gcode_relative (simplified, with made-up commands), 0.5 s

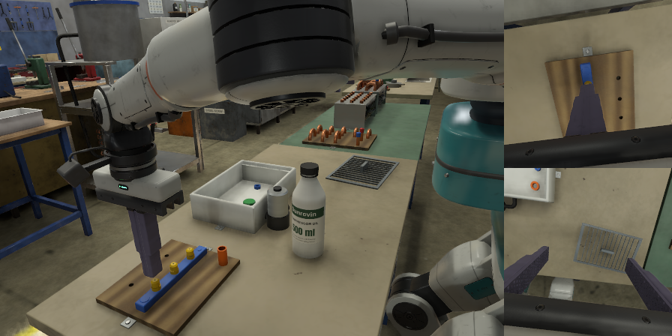R 381 -221 274, 0 0 -100, 0 -100 0, 128. L 507 399 68, 0 0 -100, 100 3 0, 0. Base. Camera 133 704 409, 47 -80 -37, -87 -49 -5

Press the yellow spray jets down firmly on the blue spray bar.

T2 G91 G1 X-2.3 Y3.0 Z-34.0 A0.0 B0.0 C0.0 S0.3
